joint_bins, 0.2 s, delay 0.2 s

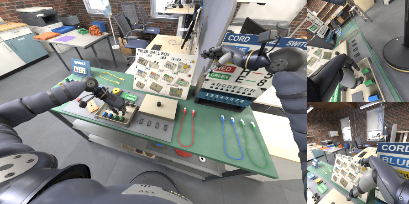R joints 57 44 -31 108 -107 58 -131, 586 -115 333, 12 75 -65, 95 11 30, 96, tips 15 -12 123, 21 106 124, 4 106 125, -13 107 122, -28 104 102. L joints 47 73 -58 108 110 -66 -65, 420 281 58, 0 -2 -100, -4 100 -2, 10, tips 15 -29 124, 15 -65 125, 6 -43 73, -10 -40 64, -22 -40 58. Torso joints 703. Base. Camera 126 16 562, 64 14 -76, 21 -98 0

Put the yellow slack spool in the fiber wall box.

128 128 128 129 128 128 128 255 128 128 128 128 128 128 128 128 128 128 128 128 128 128 128 143 121 123 101 126 126 138 27 128 128 128 128 128 128 128 128 128 128 128 128 128 128 128 128 128 128 128
